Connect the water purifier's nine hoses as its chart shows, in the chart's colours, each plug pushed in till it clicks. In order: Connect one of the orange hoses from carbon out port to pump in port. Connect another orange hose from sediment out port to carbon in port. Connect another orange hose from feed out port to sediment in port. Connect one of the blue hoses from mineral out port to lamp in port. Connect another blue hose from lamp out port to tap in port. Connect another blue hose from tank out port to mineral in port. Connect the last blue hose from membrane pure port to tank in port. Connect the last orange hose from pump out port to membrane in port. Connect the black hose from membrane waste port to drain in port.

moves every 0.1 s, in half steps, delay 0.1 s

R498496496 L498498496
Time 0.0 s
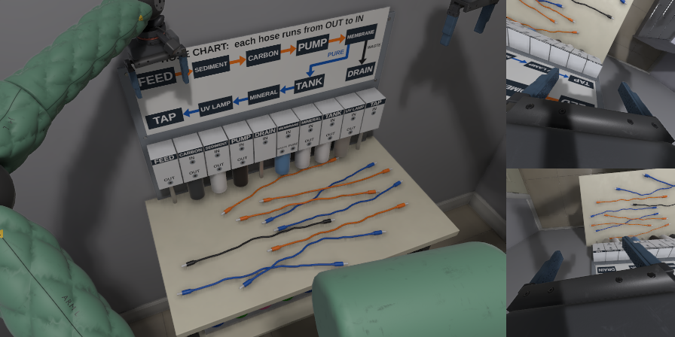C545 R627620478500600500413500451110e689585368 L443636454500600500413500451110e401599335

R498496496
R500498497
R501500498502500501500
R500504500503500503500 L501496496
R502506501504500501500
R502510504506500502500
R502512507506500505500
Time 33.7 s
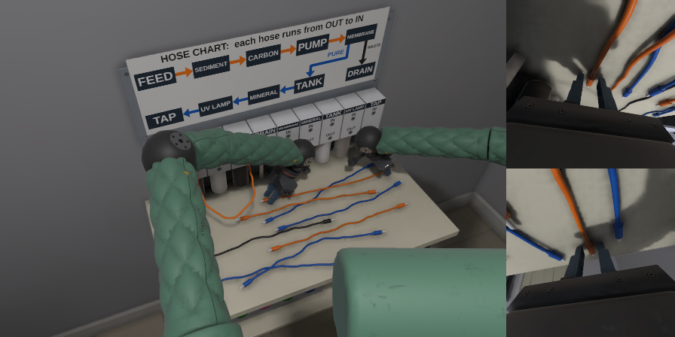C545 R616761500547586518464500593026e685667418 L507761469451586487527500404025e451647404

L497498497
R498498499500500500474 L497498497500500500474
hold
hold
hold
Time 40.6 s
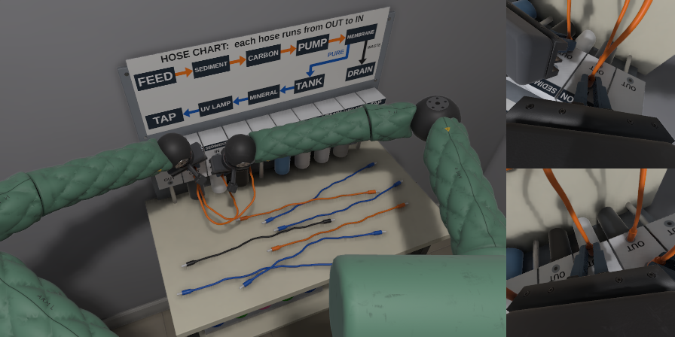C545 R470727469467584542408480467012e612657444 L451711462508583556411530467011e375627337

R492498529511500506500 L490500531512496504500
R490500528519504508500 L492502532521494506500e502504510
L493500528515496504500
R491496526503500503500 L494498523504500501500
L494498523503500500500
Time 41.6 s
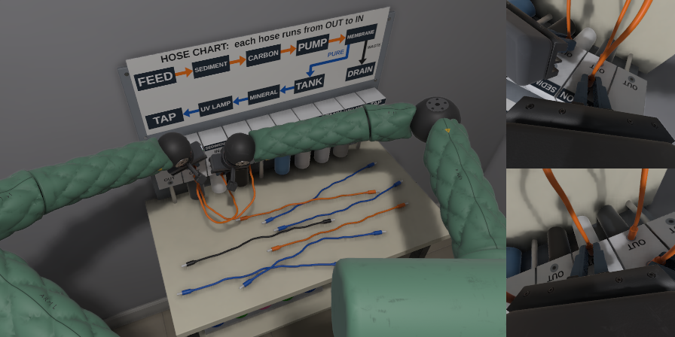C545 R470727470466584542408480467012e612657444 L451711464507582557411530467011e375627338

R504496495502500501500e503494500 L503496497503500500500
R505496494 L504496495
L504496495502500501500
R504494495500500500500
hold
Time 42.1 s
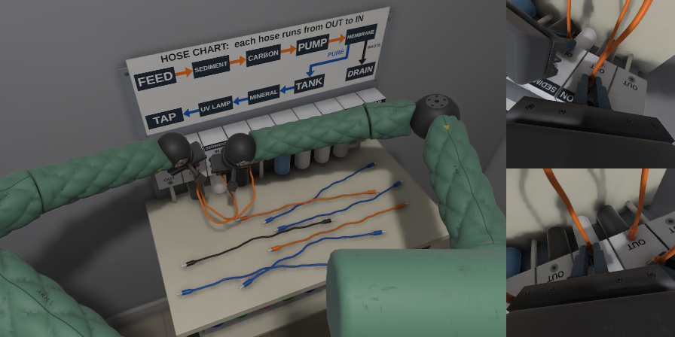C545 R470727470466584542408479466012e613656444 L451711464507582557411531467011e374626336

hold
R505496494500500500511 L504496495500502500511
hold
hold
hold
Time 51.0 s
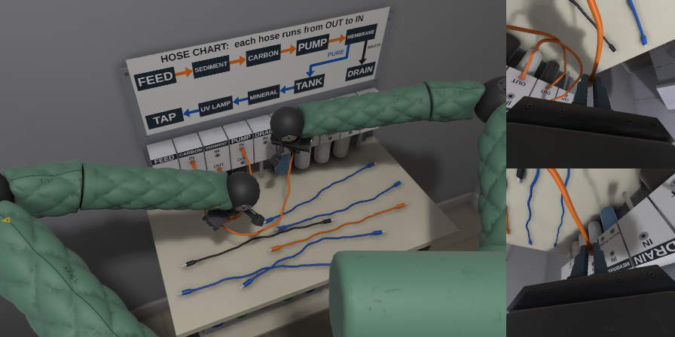C545 R523705472514586549404500529011e640637435 L463716416460587530439500421011e384617344

R401474476500464500500 L427490536500530500500
R400482478500462500500 L431498547502530501500
R401494482500464503500 L436510556502530501500
R402506485500464503500e429512515 L443518567500532500500e466554478
R402518485500462500500 L450526575500534500500e471568492
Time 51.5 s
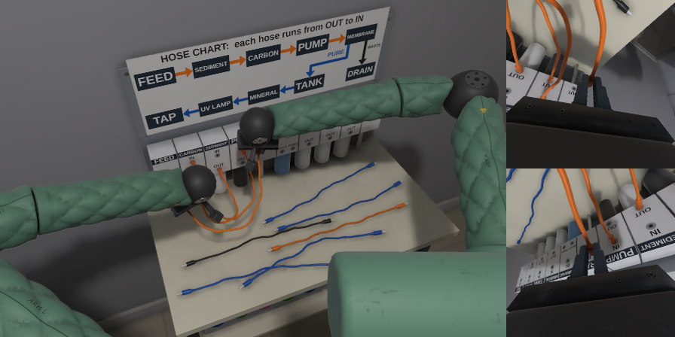C545 R495702466497586551400500495011e622636439 L444717430471587540419500442011e371626329

R405526487500464500500 L455532577502532501500
R419528491500470503500 L465532572503528500500
R437524495500476503500 L477528561500522500500
R458520494502482501500 L486518546502516501500
R473514496502488501500 L495512532502512501500
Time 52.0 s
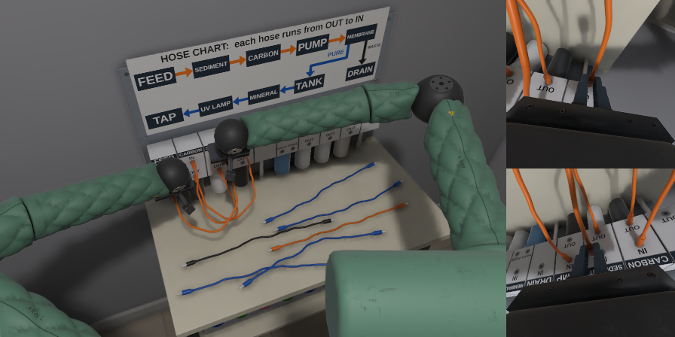C545 R474710465484586548405500469011e608641441 L434726448481587546407500463011e369636331

R485504496500492500500 L497504516
L500500503500502500500
R501496498
hold
hold
hold
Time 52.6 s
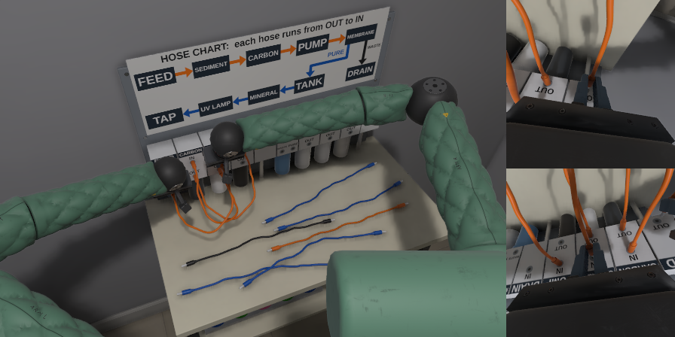C545 R472711464483586548406500465011e606642442 L434727450482587547406500465011e369637331

R506498499 L503496500
R507498501 L506496499
R507496501 Le506500512
hold
hold
L503496500
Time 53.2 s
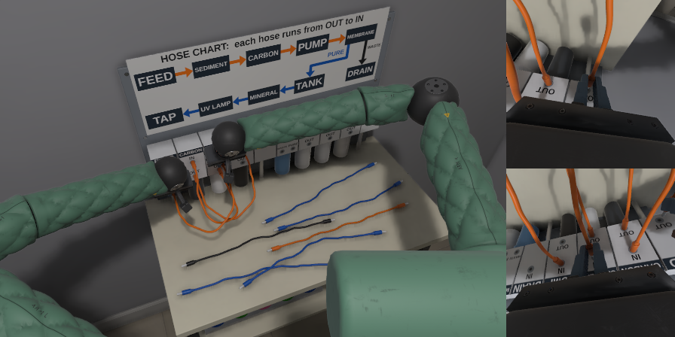C545 R473711465483586548406500465011e607642442 L434727450482587547406500465011e369636332

R501498498
R499500502 L502496504501500498500
R495500506 L500494510
R494498511 L497494513
R494498513 L497496516
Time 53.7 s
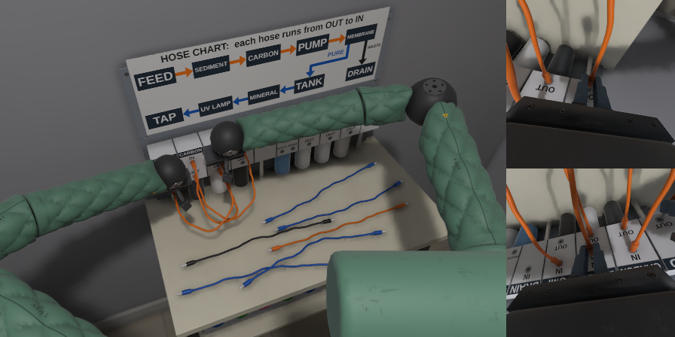C545 R471711466483586548406500466011e606643442 L433727453483587547406501465011e369636333

R496498515 L497498516
R496496517502500501500 L496498517502500501500
R494498521503500503500 L494498521
R493498525 L493498525504500501500
R492498522502500501500 L493498525502500501500
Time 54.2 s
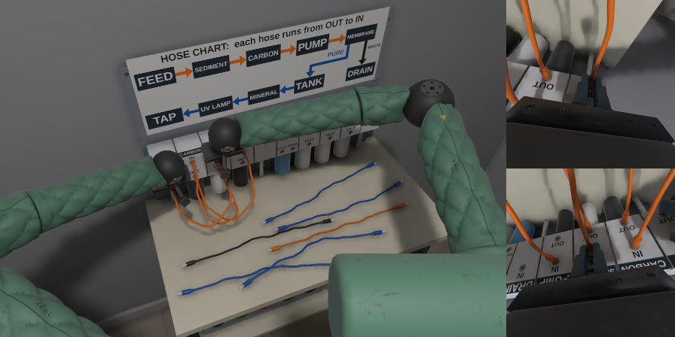C545 R470711469483587547406500466011e604644442 L432727456483587546406500465011e370637335

R493498525499500502500 L491496526500500500500e512498523
R491500526509500505500 L493500528510500503500
R491502526521498509500 L492502529521500506500
R490500525515498507500 L493500525515502504500
R492498519500498503500 L494498521503502500500
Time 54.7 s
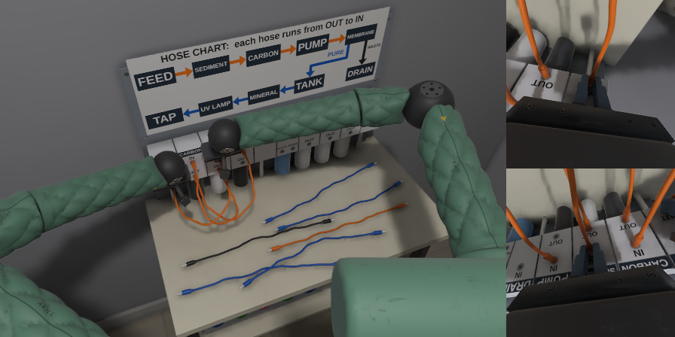C545 R470712471482585550406501466011e603644442 L432727457482586549406500465011e371637336

L495498522
hold
hold
R498498506503500503500 L500498510503500500500
R503496497500500503500 L504496498500500500500
R502496494 L504496495
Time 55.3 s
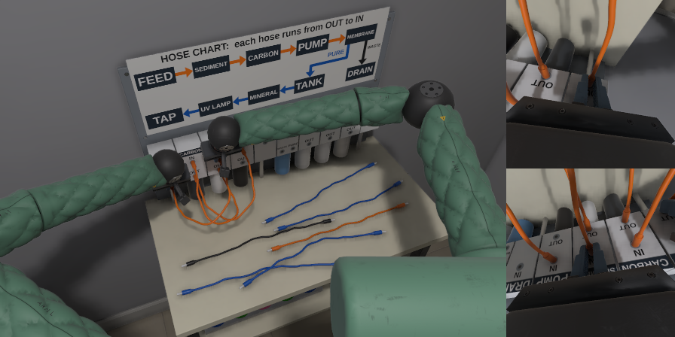C545 R470711471483586547406500466011e604644442 L432727457483587547406500465011e371636336

R504496495500500500500
R504496495500500500500
hold
R504496495500500500512 L505496497500500500512
hold
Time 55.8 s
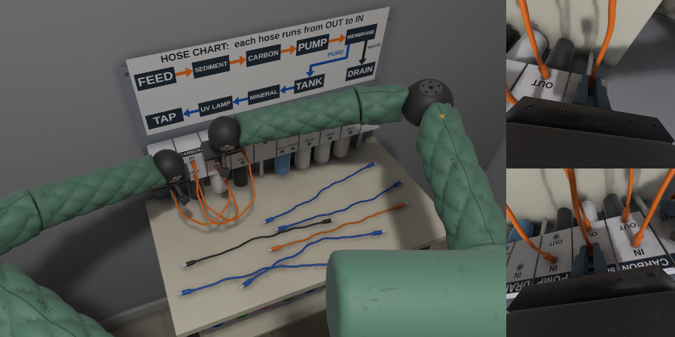C545 R470711471483586548406500466013e605643442 L432727457483587547406500465011e370636335

hold
R503496497
R503494497 L503494497
R505482491 L503482490
R513468484500502500500 L508466481500498500500
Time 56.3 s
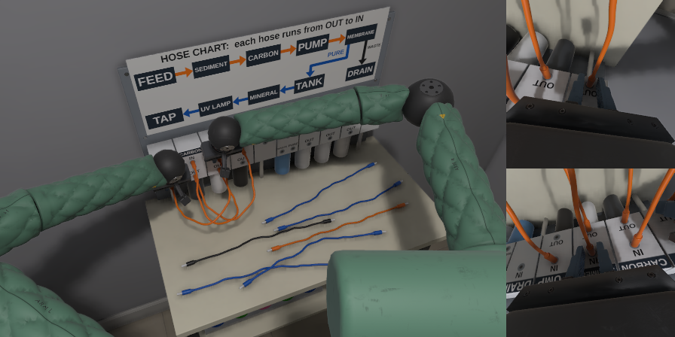C545 R470710470483586547406500466023e605643442 L433726456483587547406500465023e370636334

R533464485500510500500 L519448474500488500500e509476502
R558468493500518500500e529484495 L531436471500478500500e517466514
R583478506500524500500e548488495 L545432472500472500500e525464526
R601492515500528500514e561500495 L557434471500468500514e534462538
R607506520500528500500e565510496 L565446473499466502500e542462547
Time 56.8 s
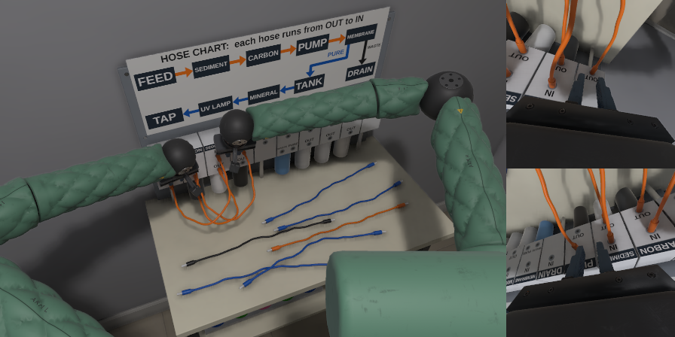C545 R487704469491586550402500483023e617638440 L442710448474587543415501447027e374626335

R605512523500528500500e563514495 L571454475499466502500e547464556
R603520522500528500500e561518495 L576468476500466500500e554470564
R602526521498528499500e559520494 L581478476500468500500e560474569
R597530520498528499500 L586490477500468500500e566480577
R599532521500528500500 L589498479500466500500e573484582
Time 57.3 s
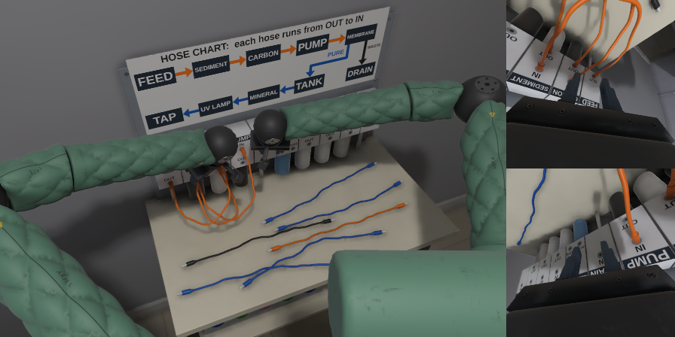C545 R515711476504587550400500509037e636640437 L462703442462587532436501423037e389616350

R600536519500528500500 L591504483498466499500e579490584
R599540518500528500500 L592510485498468499500
R595540516500528500500 L588514486500468500500
R594540514500528500500 L585520487500468500500
R591540515500528500500 L581526489500468500500
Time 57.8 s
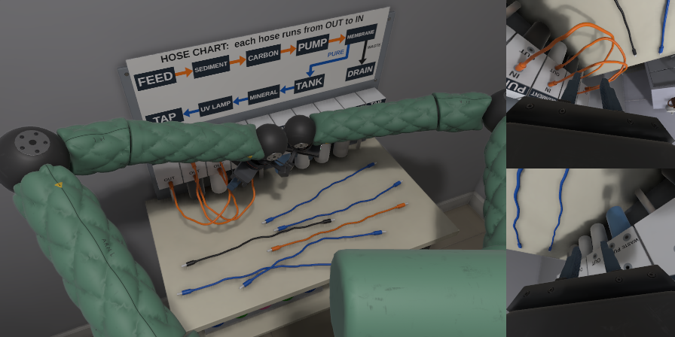C545 R542722481517587547406499535037e654647433 L487706439454587518463500407037e410613371

R593542516500528500500 L576532492500466500500e580522570
R591542517500528500500 L568540496500466500500e575526563
R590542519500528497500 L558544501500468500500
R588542525500528497500e530526488 L550554505501468498500
R585542528500528500500e527526489 L539562509501466498500
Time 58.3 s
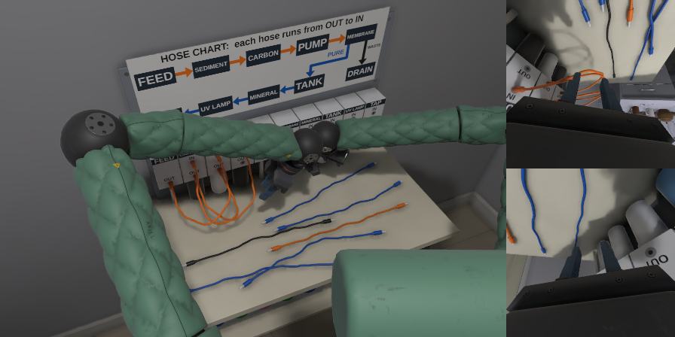C545 R567735487529587540419500559037e668654427 L506719439450587503495500400037e429620386

R583542534500528500500e523530490 L530568514500466500500
R582544535500528500500e519532492 L522574518498466499500
R579542539500528500500e511530496 L515580520500466497500
R577540542501528498500e507524498 L510582523501466498500
R567534539501526498500 L504574521502470501500
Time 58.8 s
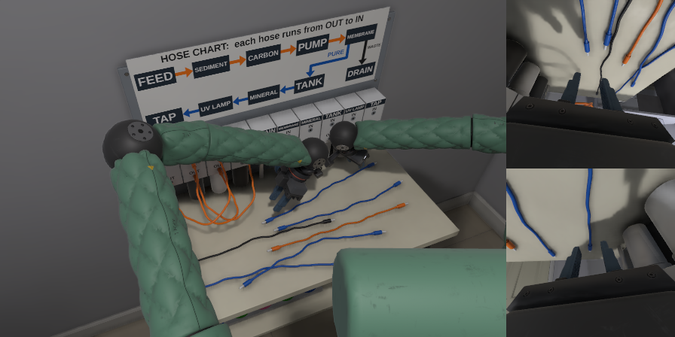C545 R590748499539587531438500578037e675660424 L512740445452587486528500404037e438636397

R555528534500522500500 L502564517500476500500
R540520524500516500500 L500546513501482498500
R527512514501510498500 L498532509501488498500
R513502506 L499516504
R502498501502502501500 L498502499500498500500
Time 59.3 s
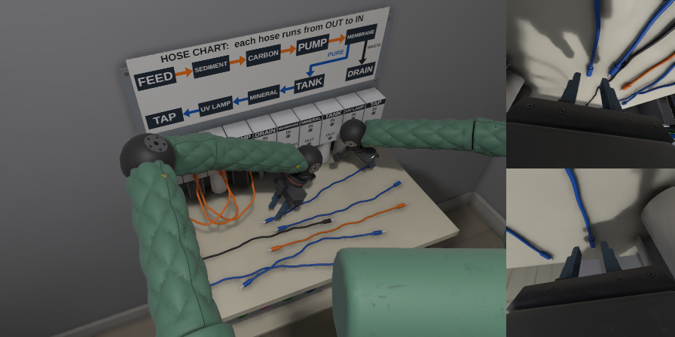C545 R601754505543587525449500586037e676664423 L512753449455587478542499409037e441646400

R498496499
hold
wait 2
R497496497
R494494495 L495496496
hold
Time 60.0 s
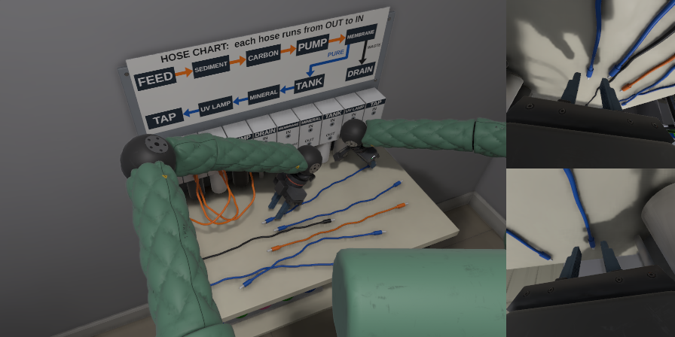C545 R600754505542587525449499586037e676664423 L512753449455587478543499410037e441646400

hold
R498496499 L500498497
hold
R500498500500500500489 L497500497502500501489
R512508507500504497500 L487512494502494501500
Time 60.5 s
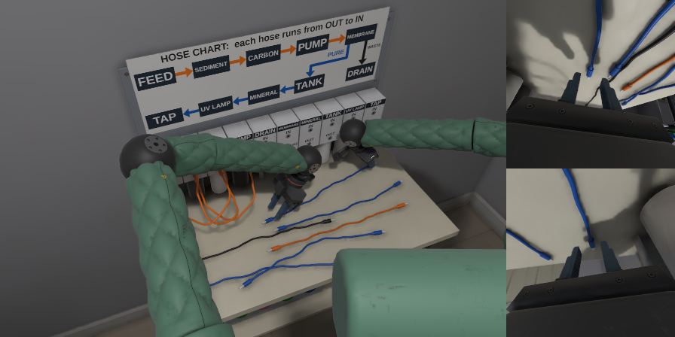C545 R600754505542587525449499586037e676664423 L511753448455587478543500410037e441646400

R523522516500510497500 L479528491500488500500
R517526511 L482532493500490500500
R506522502 L493526497
R501514498 L500514497
R500506497 L500506497
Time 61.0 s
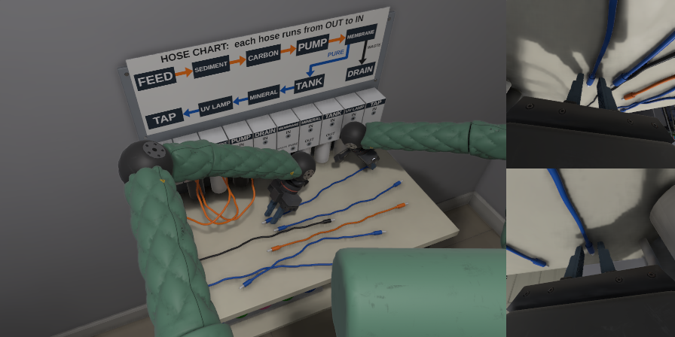C545 R603760508545586523453500588026e675667424 L509760447456586476549500413026e439651400

hold
hold
R500498497500500500474 L498498499501500498474
hold
hold
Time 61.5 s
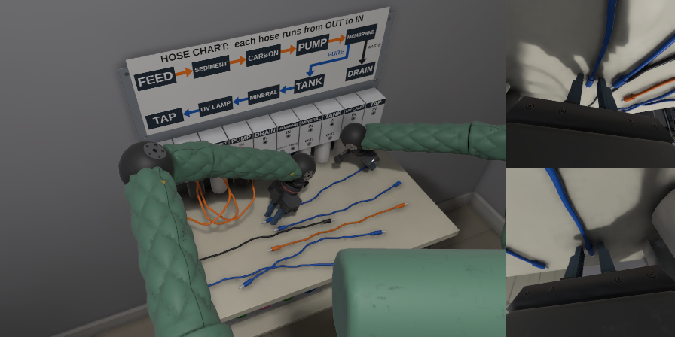C545 R604761508544586524453500588018e675667424 L509761447457587476549500413022e439651400

hold
hold
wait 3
R501480496500498500500 L497480500500504500500
R503462490500492500500 L497462507500510500500
R509446479500486500500 L494448521500518500500e516476503
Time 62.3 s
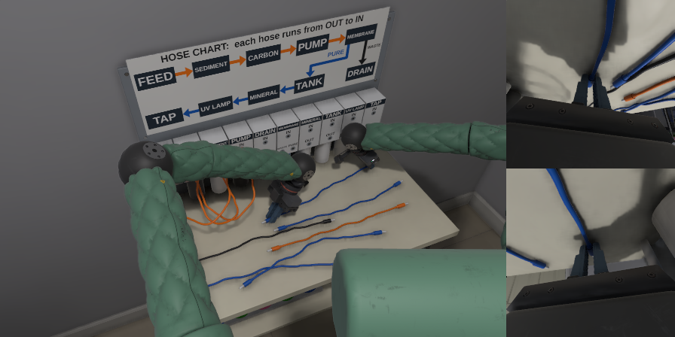C545 R604759508544587524452500588011e677666423 L508758448456587477546500411011e438649400

R517438470500480500500 L492442535500526500500
R519438467500474500500 L492444545500532500500
R515442469500472500500e537478471 L495450550500534500500
R506446477498470499500 L501456547502536501500
R497450487498470499500 L507462539502538501500
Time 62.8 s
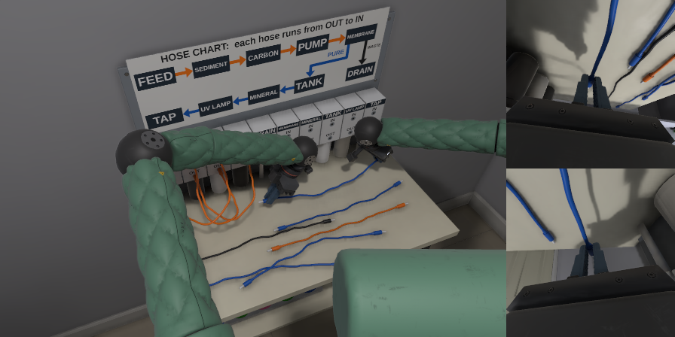C545 R608743500537587534433500574011e689659413 L507744460451587490521500402011e441640399

R490456497500470500500 L513468531500538500500
R485456503500468500500 L518472525500538500500
R482460506500468500500 L523476519501538498500
R480464509500470500500 L526480516501536498500
R474464513500468500500 L530482514500538500500
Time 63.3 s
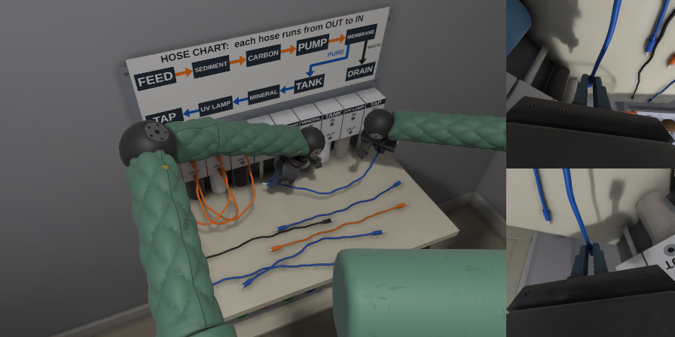C545 R605733501526587542414501552011e694656409 L512737468451587508485500401011e444635398

R474466513502468501500 L531482515500538500500
R477470510502470501500 L533482516501536498500
R477470507500470500500 L536482516500536500500e521498506
R478470505500468500500 L539482519500538500500e526498509
R480472502500468500500 L539484521500536500500
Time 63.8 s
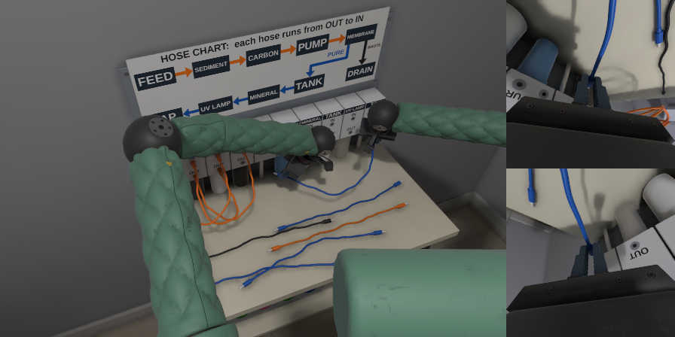C545 R598725504512587548403500524011e696654407 L522733473456587524451500413011e448631399

R480474499500468500500 L541484523501538498500
R478474498500470500500 L543484527501538498500
R476474498500470500500e495492503 L543486530500536500500
R474474500500468500500 L546486532500536500500
R473472501502468501500 L549486535501538498500
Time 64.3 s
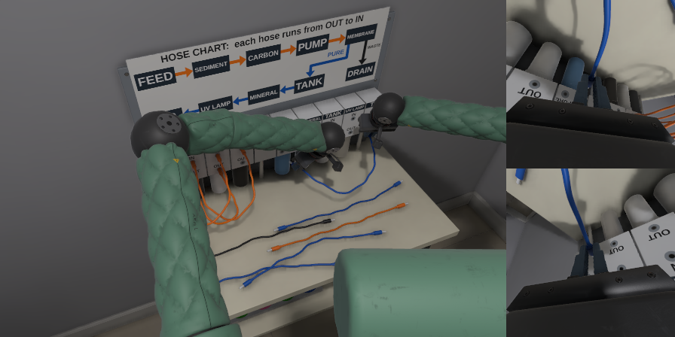C545 R593718505498587550400501494011e697652405 L534730481467587538424499435011e452631400

R473474501499470502500 L548488536501538498500
R473474501500474500500 L542490534500532500500
R476478501500478500500 L536490529500526500500
R482482501500484500500 L528490520501520498500
R486486499500488500500 L518490512501514498500
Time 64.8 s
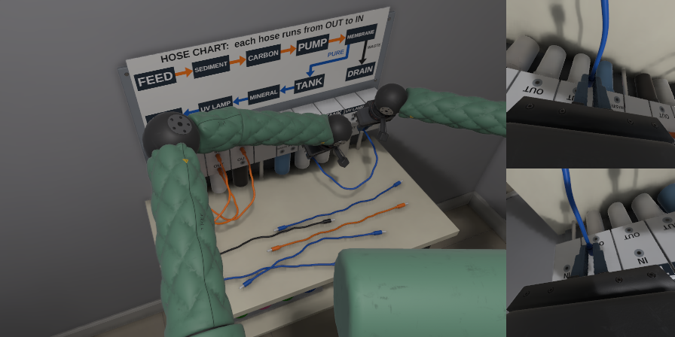C545 R586713506485587547405500469011e697651406 L546728491480587546408500461011e456634402

L509494505500508500500
hold
hold
L497496497
hold
hold
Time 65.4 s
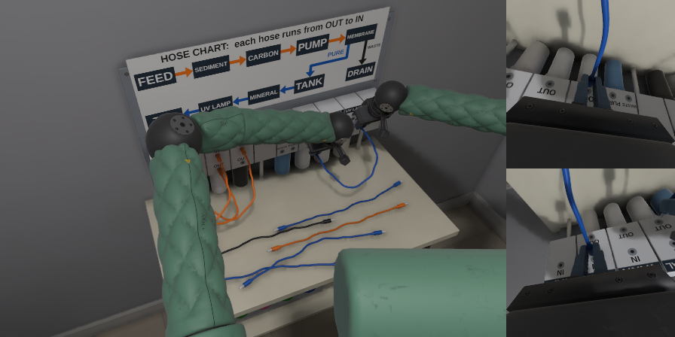C545 R585712506483587547406500466011e696651406 L548727492483587546406500466011e456634402

R496494502 L495494503
R494492508502498501500 L491494511501498498500
R493494512 L491494514
R493496515 L494496513
R491496514 L493498515502500501500
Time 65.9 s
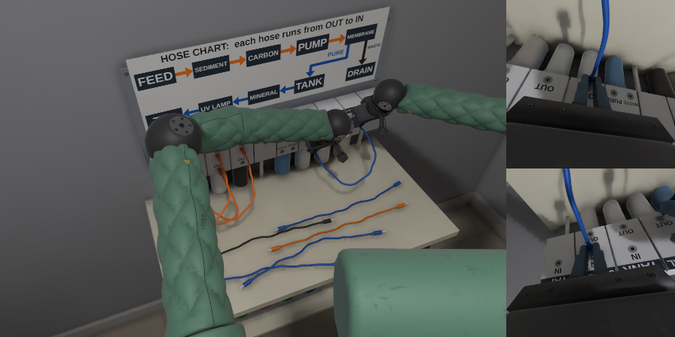C545 R584711509482586547406500465011e695651408 L546727495483587546406501465011e456635402

R493496515503500500500 L492498517
R491496518504500501500 L489496520504500501500
R490496522e476496520 L486498527
R490496522500500500500e475496521 L487498526503500500500
R488496524500500500500e475498521 L487496528500500500500
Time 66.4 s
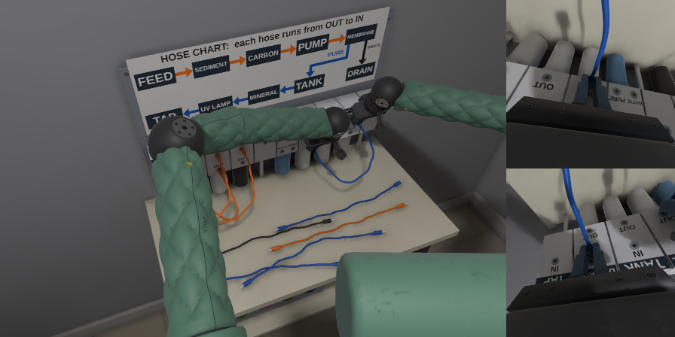C545 R583711512483587546406500465011e692650410 L546727497483588545406500465011e457637403

R490498522510500503500e490506510 L487498528510502503500
R492500519521500506500 L487502528522502505500e520494504
R492498519515500504500 L487500528517502504500e517496504
R492498519502500501500 L490498525504500501500e509510505
L488496524503500500500
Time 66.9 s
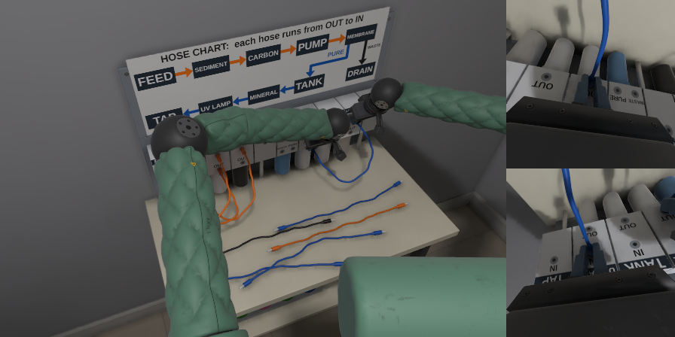C545 R583711512482586548406500465011e691650410 L545727498481586547406499465011e458636403

R489498520
hold
hold
R495496506504500501500 L494496508504500498500
R498496496500500500500 L498496496501500498500
R499496494 L498496493
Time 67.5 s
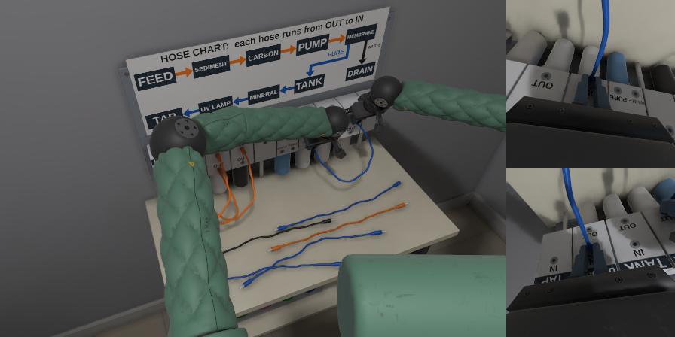C545 R583711512483587547406500465011e692650410 L545727498483587546406500465011e457636403

L498496493
R497496495
L497496495500500500500
hold
R497496495500500500512 L497496495500500500512
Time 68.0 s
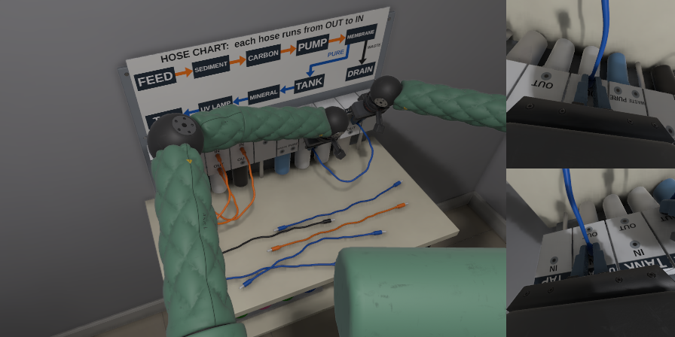C545 R583711512483586547406500465011e693650409 L545727498483587547406500465011e457635403

hold
hold
hold
R501492496 L499492494
R503480490 L503480487500498500500
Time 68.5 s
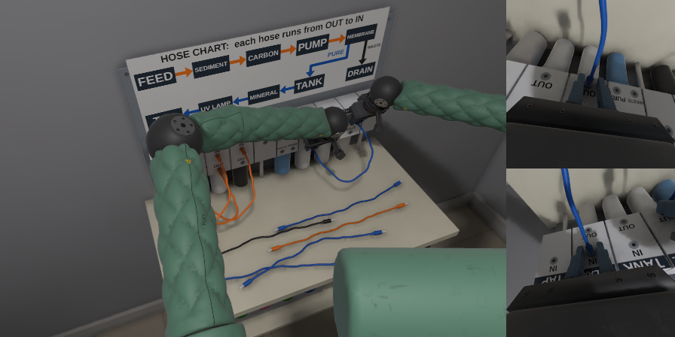C545 R583711512483586547406500465023e693650409 L545726498483587547406500465023e457635402

R508468481500502500500 L504468480500496500500
R522464476501512498500 L498464470500486500500
R538468479501520498500 L488468464500476500500
R552486480500526500500 L477482461500470500500
R561506482500530500514 L472496459500464500514
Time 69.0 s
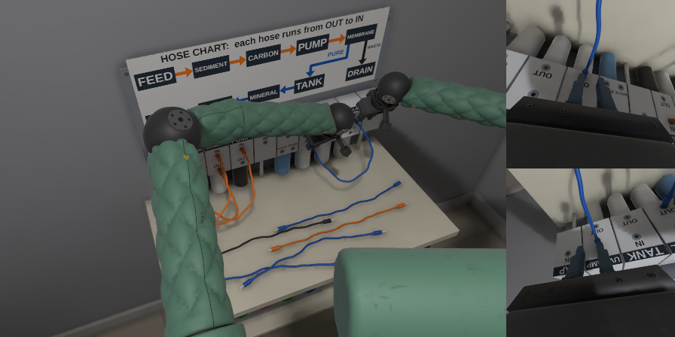C545 R591705507489586549402500478023e698649404 L543720490476587544413500451023e456628400

R558522483500532500500 L470508458500462500500
R555534480500532500500 L471514456500462500500
R550542476500532500500 L474518456500462500500
R547550471500532500500e509514492 L478522451500462500500
R541556469500532500500 L481526451499464502500e518518509
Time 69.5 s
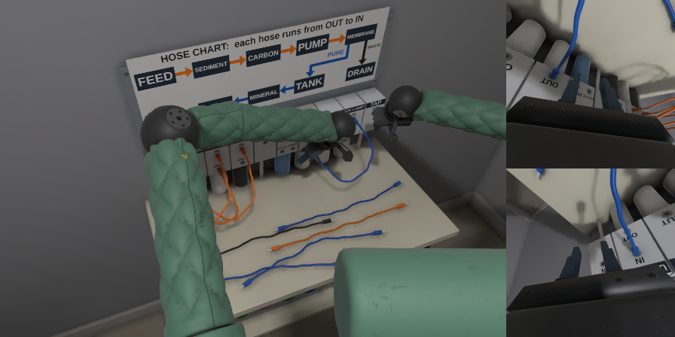C545 R606716501504586550400500509037e705653398 L536725478462587532437501423037e456628400

R538558469500532500500 L479526452499464502500
R538564469498532499500 L479530452500462500500
R535564469498530499500 L479532450500462500500
R531566468500532500500 L479534450500462500500
R528560469500532500500 L481534451500462500500
